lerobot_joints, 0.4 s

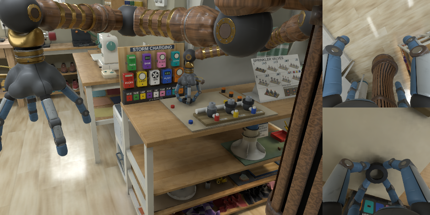R joints 47 72 -100 76 74 -76 -15, 764 -337 36, 0 0 -100, 66 75 0, 60, tips 0 -39 179, 40 0 179, 0 41 179, -39 1 179. L joints -5 88 84 123 -92 -96 61, 376 624 326, -1 0 -100, 100 -1 -1, 195, tips 0 110 179, 110 0 179, 0 -110 179, -110 0 179. Torso joints 376. Camera -231 768 639, 68 -60 -41, -66 -75 0
{"right_j1.pos": 46.5, "right_j2.pos": 71.9, "right_j3.pos": -99.6, "right_j4.pos": 76.1, "right_j5.pos": 73.9, "right_j6.pos": -76.4, "right_j7.pos": -15.5, "right_grip.pos": 30, "right_thumb_x.pos": 0.0, "right_thumb_y.pos": -38.6, "right_thumb_z.pos": 178.6, "right_index_x.pos": 40.4, "right_index_y.pos": 0.2, "right_index_z.pos": 178.6, "right_middle_x.pos": -0.1, "right_middle_y.pos": 40.6, "right_middle_z.pos": 178.9, "right_ring_x.pos": -38.8, "right_ring_y.pos": 0.7, "right_ring_z.pos": 178.8, "left_j1.pos": -4.9, "left_j2.pos": 88.3, "left_j3.pos": 83.8, "left_j4.pos": 123.2, "left_j5.pos": -92.0, "left_j6.pos": -96.2, "left_j7.pos": 60.9, "left_grip.pos": 100, "left_thumb_x.pos": 0.0, "left_thumb_y.pos": 109.7, "left_thumb_z.pos": 178.9, "left_index_x.pos": 109.8, "left_index_y.pos": 0.0, "left_index_z.pos": 178.8, "left_middle_x.pos": 0.0, "left_middle_y.pos": -109.8, "left_middle_z.pos": 178.8, "left_ring_x.pos": -109.8, "left_ring_y.pos": 0.0, "left_ring_z.pos": 178.8, "t1.pos": 376.4}

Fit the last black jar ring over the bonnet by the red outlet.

{"right_j1.pos": 51.0, "right_j2.pos": 77.4, "right_j3.pos": -102.8, "right_j4.pos": 88.8, "right_j5.pos": 76.9, "right_j6.pos": -77.0, "right_j7.pos": -47.5, "right_grip.pos": 23, "right_thumb_x.pos": 0.0, "right_thumb_y.pos": -28.8, "right_thumb_z.pos": 174.9, "right_index_x.pos": 26.0, "right_index_y.pos": 0.2, "right_index_z.pos": 173.0, "right_middle_x.pos": 0.3, "right_middle_y.pos": 25.5, "right_middle_z.pos": 173.3, "right_ring_x.pos": -24.0, "right_ring_y.pos": 0.4, "right_ring_z.pos": 173.1, "left_j1.pos": -4.8, "left_j2.pos": 88.3, "left_j3.pos": 83.7, "left_j4.pos": 123.2, "left_j5.pos": -92.1, "left_j6.pos": -96.2, "left_j7.pos": 60.8, "left_grip.pos": 100, "left_thumb_x.pos": 0.0, "left_thumb_y.pos": 109.7, "left_thumb_z.pos": 178.9, "left_index_x.pos": 109.8, "left_index_y.pos": 0.0, "left_index_z.pos": 178.8, "left_middle_x.pos": 0.0, "left_middle_y.pos": -109.8, "left_middle_z.pos": 178.8, "left_ring_x.pos": -109.8, "left_ring_y.pos": 0.0, "left_ring_z.pos": 178.8, "t1.pos": 375.6}
